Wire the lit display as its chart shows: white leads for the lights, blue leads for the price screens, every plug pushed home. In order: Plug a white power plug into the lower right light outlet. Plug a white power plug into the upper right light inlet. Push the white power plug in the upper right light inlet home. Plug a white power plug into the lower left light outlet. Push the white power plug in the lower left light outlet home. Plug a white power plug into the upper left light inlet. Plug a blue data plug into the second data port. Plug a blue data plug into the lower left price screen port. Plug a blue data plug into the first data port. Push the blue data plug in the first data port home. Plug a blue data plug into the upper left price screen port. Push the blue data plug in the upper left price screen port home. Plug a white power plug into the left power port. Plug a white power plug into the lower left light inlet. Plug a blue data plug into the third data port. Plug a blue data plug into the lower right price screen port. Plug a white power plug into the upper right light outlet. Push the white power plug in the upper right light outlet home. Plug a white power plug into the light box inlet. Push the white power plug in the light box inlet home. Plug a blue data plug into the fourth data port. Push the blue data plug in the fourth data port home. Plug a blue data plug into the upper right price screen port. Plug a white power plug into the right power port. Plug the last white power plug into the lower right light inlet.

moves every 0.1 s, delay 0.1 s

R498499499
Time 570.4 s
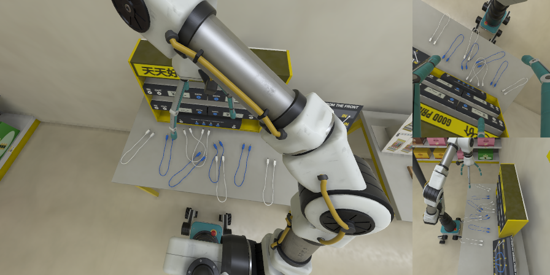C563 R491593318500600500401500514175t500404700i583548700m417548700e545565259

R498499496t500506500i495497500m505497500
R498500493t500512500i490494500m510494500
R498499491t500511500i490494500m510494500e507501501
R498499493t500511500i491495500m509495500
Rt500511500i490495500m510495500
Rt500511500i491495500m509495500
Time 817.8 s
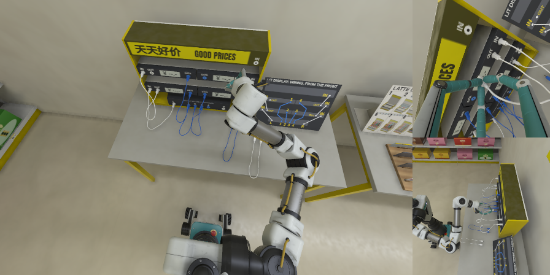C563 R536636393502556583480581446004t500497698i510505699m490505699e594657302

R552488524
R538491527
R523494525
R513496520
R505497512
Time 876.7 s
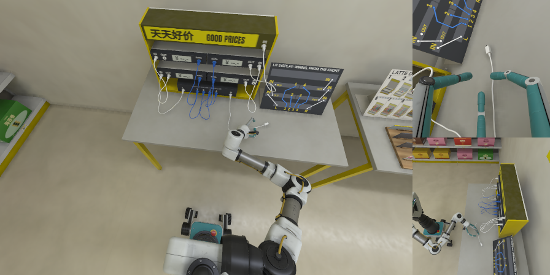C563 R571726387557557559467582452042t500473700i524514699m476514700e598698286

R528502506501521505500
R531502508501521505500
R533503511501520505500
R534503515501518504500
R531504517501514503500
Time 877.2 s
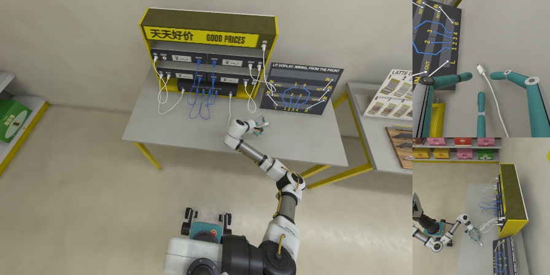C563 R585728390567562541448579466042t500473700i524514699m476514700e592698290

R525504515501510502500
R518502512501506501500
R510500507501503501500
hold
R501499500
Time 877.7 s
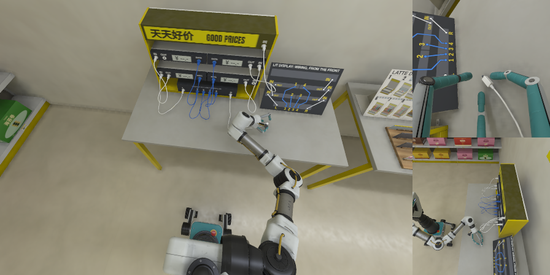C563 R593730394570563534443578472042t500473700i524514699m476514700e590696292

hold
hold
R499505501500503499500t500503500i498499501m503498500
R500510501500506499500t500505500i496498501m505497500
R499512502500506500500t500505500i496498500m505497500
R499510500t500505500i495497500m505497500
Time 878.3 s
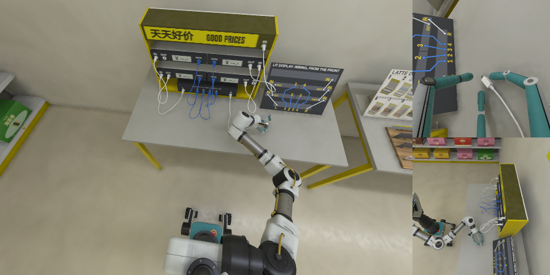C563 R594732395571563532443578474034t500477700i521512700m480512700e587697294

R499507499t500505500i495497500m505497500
R499505499t500505500i495497500m505497500
Rt500505500i495497500m505497500
R499501499t500505500i495497500m505497500
R499501499t500505500i495498500m505497500
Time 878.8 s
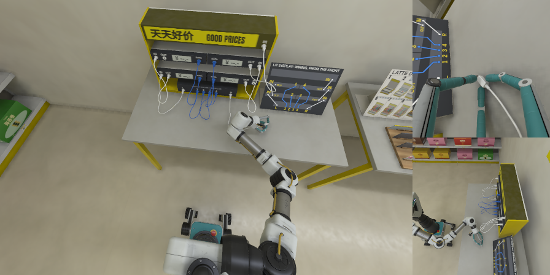C563 R594735395572563530442578476016t500485700i513507700m488507700e586698294

R500502499t500505500i499500500m501500500
Rt500505500
R499502499t500505500
Rt500503498i494499498m506498498
Rt500506497i489496496m512495496
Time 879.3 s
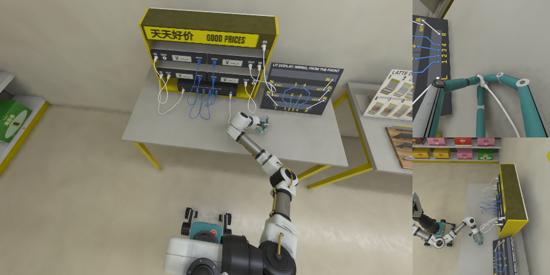C563 R594736395572563530442578476010t500491700i512505700m489505700e586698294

Rt500509496i485494495m515493495
R499500499m514495495
Ri487496496
Rt500509497
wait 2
R499491499
R499483499
R499482499i486495495m514495495
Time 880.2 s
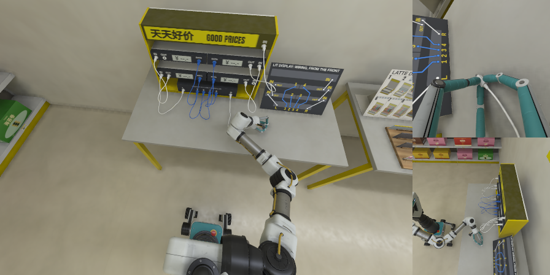C563 R594734395572563530442578476006t500494698i511505700m490504699e586698294

R499487499
hold
hold
Rt500505498m515495494
hold
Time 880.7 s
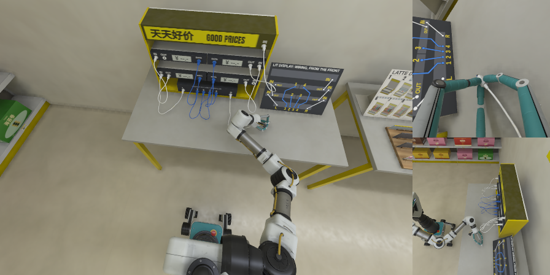C563 R594731395572563530442578476006t500494698i511505700m490504700e587697294

R499497498501499500500t500510496i479491491m521491491
R499495497502496502500t500513495i475489489m525489489
R500490494504492504500i474489488
R501485492507487507500e536499476
R501481493509483509500t500511496m526489488
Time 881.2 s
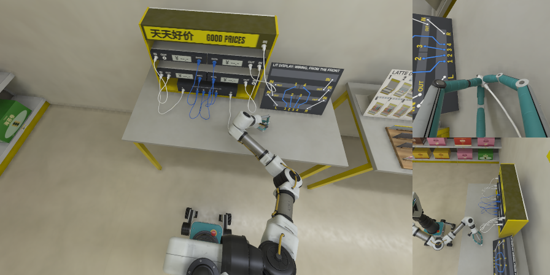C563 R594729394566564538441576474005t500495697i511504699m491504699e593697290

R501480495509482510500
R500480499509481510500
R499479503510481510500
R499479506510481510500
R499479508510481510500i473490488m526490488
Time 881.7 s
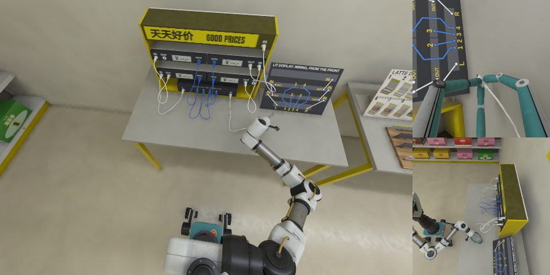C563 R592721396543565563438572468005t500495697i511504699m491504699e609695276

R499479509510481510500
R499480509510481510500
R499479509510480510500t500510496i474491489
R499479509510480510500
R497478512510481510500
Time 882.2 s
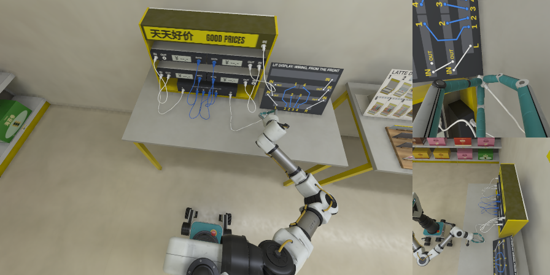C563 R590713402513559579438567460005t500496697i511505699m491505699e619692265

R493477518510481510500
R486475528510482510500
R478473538509483509500t500509497i474491489m527491488
R472472546508486507500
R468474551506488506500
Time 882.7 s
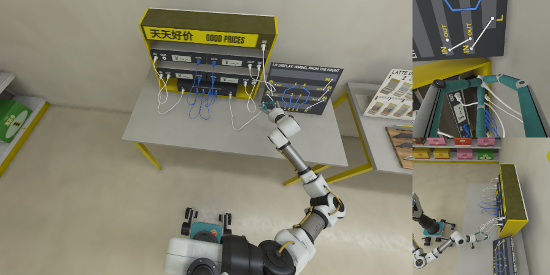C563 R582702415485548586440565453005t500496697i511505699m491505699e619688267

R469479550505492504500i473492489
R474484545
R480489536502498501500
R485492527
R491495517
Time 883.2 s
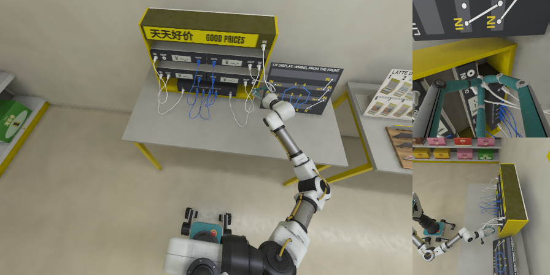C563 R572696433476544587441565451005t500496697i511505699m491505699e609685283

R495496508
hold
hold
Rt500508498i472492488m527491488
hold
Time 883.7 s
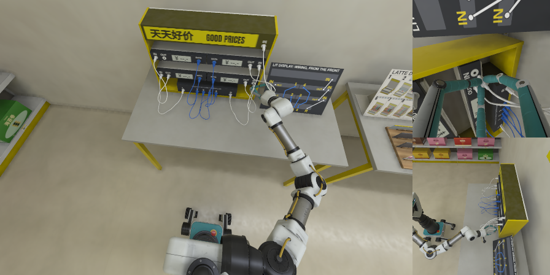C563 R571696436476543587441565452005t500496698i511505699m491505699e607684285

hold
hold
R498499502502500499500
R498499505504500499500
R498499507
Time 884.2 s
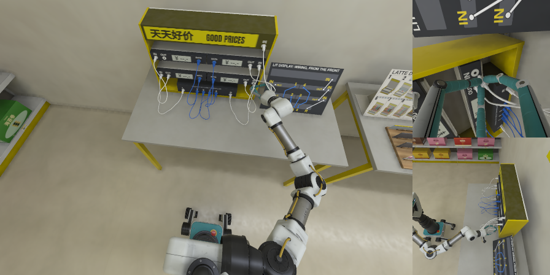C563 R571695437476542588441566453005t500496698i510505699m491505699e606685285

R499499507
R500498506t500507498i472492488m528492488
R500498505
R500498504
R499498503
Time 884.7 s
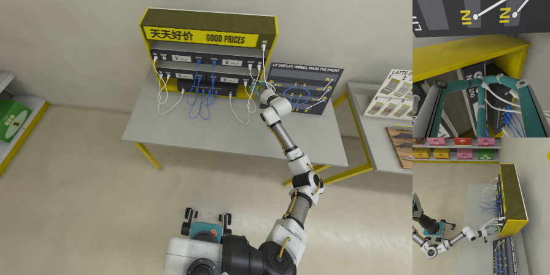C563 R571695440477541588442567454004t500496698i510506699m491506699e605684287

hold
hold
hold
R500500503501500506500t500512495i461486480m538486480
R501501504502500512500t500514494i459484478m540484478
R502501506502500516500i459485479m541484478
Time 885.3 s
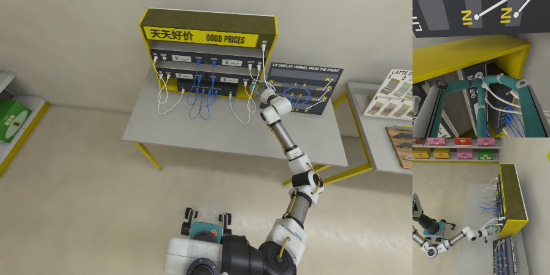C563 R571695440475540588439565454004t500498697i510506699m491506699e605685287

R503501507503501517500i461486480m539486479
R502501507503501517500t500512495
R502502506503501518500
R502502505503500518500t500510496
R501502505503500517500
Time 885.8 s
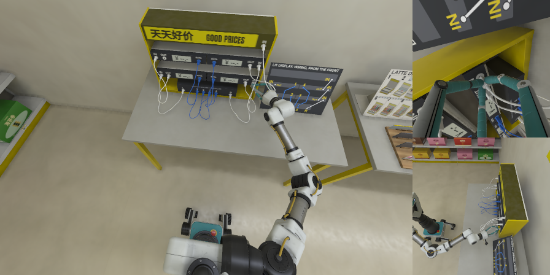C563 R572695442467529590425549456003t500500696i510508699m491507699e605688286

R500502504502500514500t500509497
R499501504502501510500i460485480
Rm540485479
hold
R497499501500500501500
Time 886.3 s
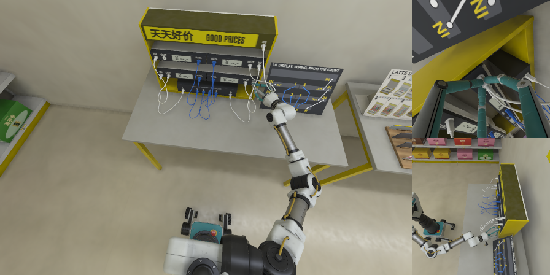C563 R572696442463521590418538457004t500499697i510507699m491507699e604690285

Rt500509497
hold
hold
R497498500t500505498i478493491m521492491
R497498499t500500499i500500501m500500501
R497498498t500499500i501500500m499500500
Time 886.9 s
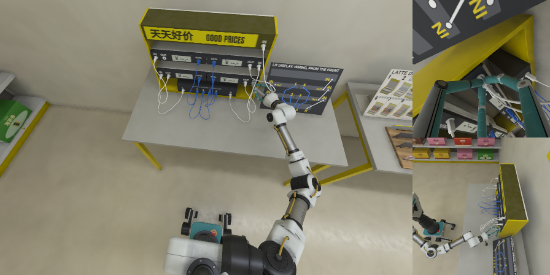C563 R572696442463521590418537457005t500498697i511507699m491507699e604690285

R497498495t500499500i501501500m499501500
R497498489t500498500i500501499m499501499
R499497481t500498500i501502500m498502500
R507496471t500486501i507504500m493503500
R515496463t500481502i512507500m489505500
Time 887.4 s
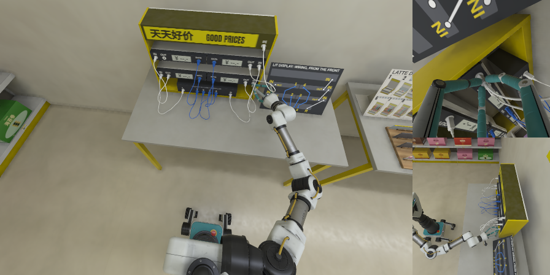C563 R572695438463521590417537457012t500494697i514509699m488509699e608692280

R522497454500500498500t500483502m490505500
R525497446499499495500t500491501i504502500m495502500
R525497441498499492500i500499500
R523496438497499488500m499500500
R516496439496499485500
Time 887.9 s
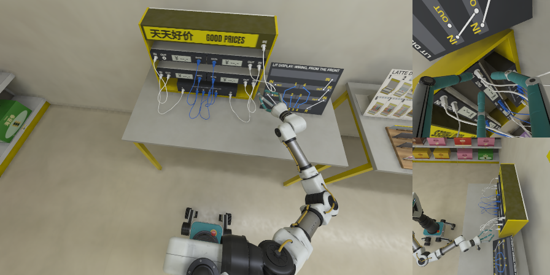C563 R583695418464525590420542457042t500473700i524514699m477514700e622690259

R510495441496498481500
R503495447495498479500
R498496453495498478500
R495496462495499481500
R495497469496499484500
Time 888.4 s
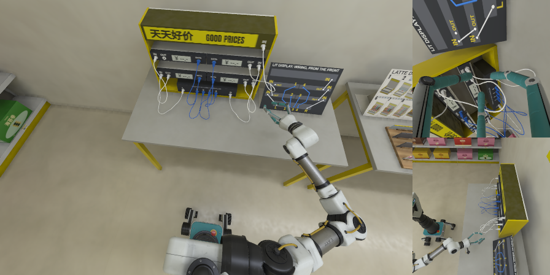C563 R586695395472539588435559453042t500473700i524514699m476514700e632681244

R496497477496499488500
R497498483497499491500
R498498490
hold
R498498498500500499500
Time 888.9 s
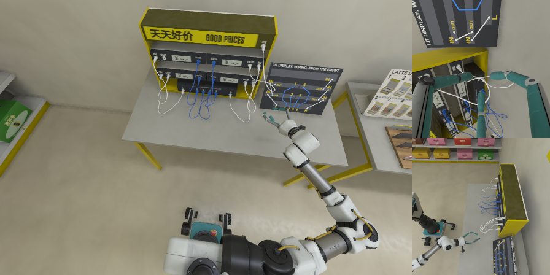C563 R586695387478547586445566449042t500473700i524514699m476514700e634678241

hold
hold
hold
hold
hold
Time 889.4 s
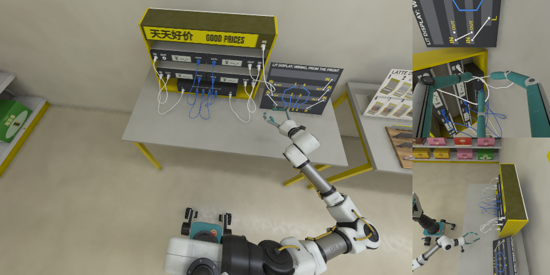C563 R586695387478547586445566449042t500473700i524514699m476514700e634678241

hold
hold
hold
hold
hold
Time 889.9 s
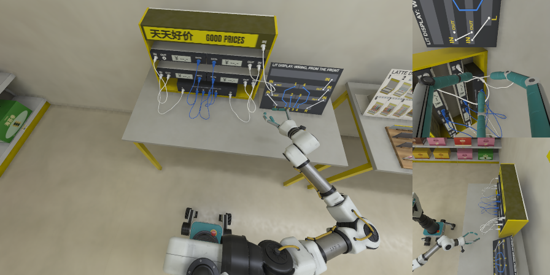C563 R586695387478547586445566449042t500473700i524514699m476514700e634678241

done
